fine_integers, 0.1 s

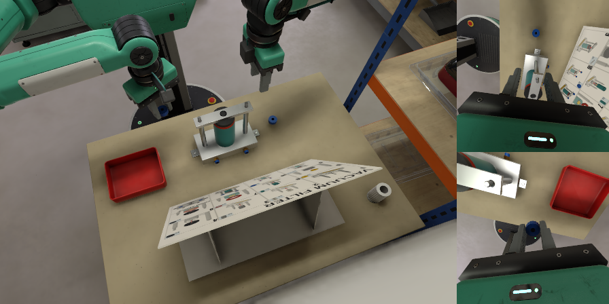R 438 -33 173, 1 -1 -100, 42 -91 1, 26. L 473 209 222, 0 1 -100, 100 0 0, 44. Base. Camera 888 -3 745, -44 13 -89, 34 94 -3
43847,-3324,17313,30590,6766,59,2567,47349,20930,22224,-22176,-22184,-65,4407,0,0,0

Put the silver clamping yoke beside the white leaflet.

41838,-6304,14315,31211,2677,35,0,48309,15591,22511,-22206,-22215,-52,4407,-14,3,-1
